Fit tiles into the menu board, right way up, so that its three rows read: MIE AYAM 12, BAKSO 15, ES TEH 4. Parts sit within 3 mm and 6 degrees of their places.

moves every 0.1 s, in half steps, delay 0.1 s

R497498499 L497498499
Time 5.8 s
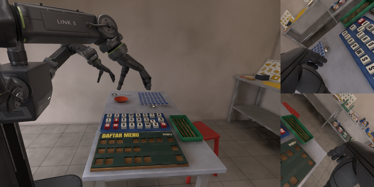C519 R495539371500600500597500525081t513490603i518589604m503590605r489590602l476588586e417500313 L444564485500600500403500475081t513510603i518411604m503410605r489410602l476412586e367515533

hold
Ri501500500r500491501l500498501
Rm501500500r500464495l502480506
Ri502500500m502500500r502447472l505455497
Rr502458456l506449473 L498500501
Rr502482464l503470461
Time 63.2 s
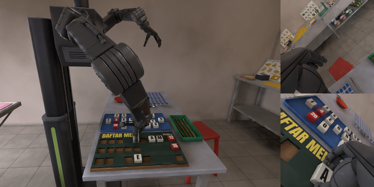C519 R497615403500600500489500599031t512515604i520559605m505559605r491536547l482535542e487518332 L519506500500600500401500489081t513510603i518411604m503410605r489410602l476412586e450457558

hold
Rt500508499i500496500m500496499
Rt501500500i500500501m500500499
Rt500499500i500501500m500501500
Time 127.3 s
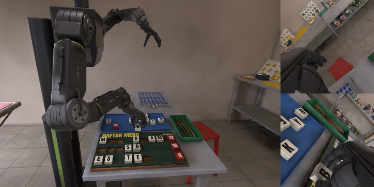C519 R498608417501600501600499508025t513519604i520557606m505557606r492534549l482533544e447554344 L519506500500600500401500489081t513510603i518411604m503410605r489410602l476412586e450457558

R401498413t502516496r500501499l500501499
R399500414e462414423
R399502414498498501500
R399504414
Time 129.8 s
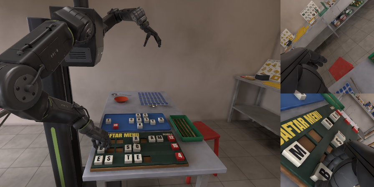C519 R460615383500600500599500513026t513518604i520557605m505556606r492536547l482535543e432526319 L519506500500600500401500489081t513510603i518411604m503410605r489410602l476412586e450457558

R498496501t500499500i500502500
R498482501t500499500i500502500m500502500
R501466502t500498500i500502500m500503500
R516464519500490500500t500495500i500507500m500507500r500500501l500500501
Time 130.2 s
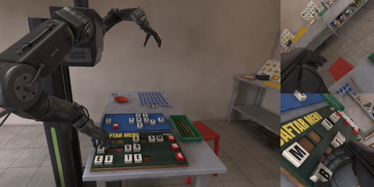C519 R460613383500600500599500514030t513516605i520559605m505559606r492536547l482535543e432525319 L519506500500600500401500489081t513510603i518411604m503410605r489410602l476412586e450457558

R535472539500476500500t500490500i500511500m500511500r500498503l501498502
R559484565500460500500t500492500i500510500m500510500r500499505l500499504
R576488585500448500500t500496500r500499503l500499503
R587490595502440499500r500500502e559550524
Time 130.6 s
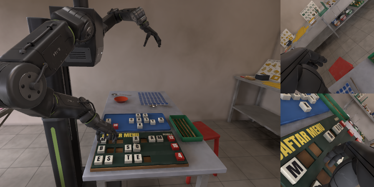C519 R466609390500600500596500528050t513508605i520570606m505570606r492534551l482533546e435525319 L519506500500600500401500489081t513510603i518411604m503410605r489410602l476412586e450457558

R590492601502438499500r500500502l500500503e573554531
R592494602502436499500
R592496602502436499500r500500502
R592496602502436499500r500500502
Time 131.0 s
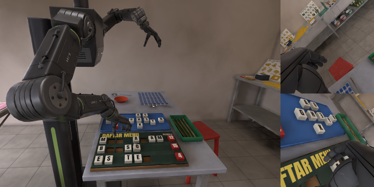C519 R481608407500600500581500559051t513507605i520571605m505571606r492534553l482533549e446534324 L519506500500600500401500489081t513510603i518411604m503410605r489410602l476412586e450457558

R591498602502436499500l501500501
R591500602502436499500
R592502602500436500500r500500501
R592504602500436500500
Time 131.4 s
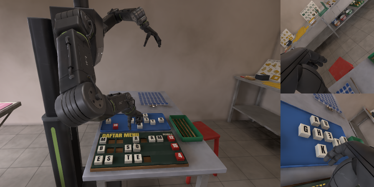C519 R496609424500600500554500584051t513507605i520571605m505571606r492534555l482533550e464541333 L519506500500600500401500489081t513510603i518411604m503410605r489410602l476412586e450457558

R592504602500436500500
R592506602500438500500
R591508598500440500500
R584510588502446499500
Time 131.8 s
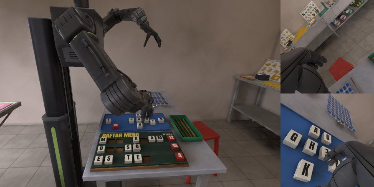C519 R511610441500600500520500598051t513507605i520571605m505571606r492534556l482533550e486540349 L519506500500600500401500489081t513510603i518411604m503410605r489410602l476412586e450457558

R572510574502454499500
R546506549502470499500e546482575
R521500525502484499500
hold
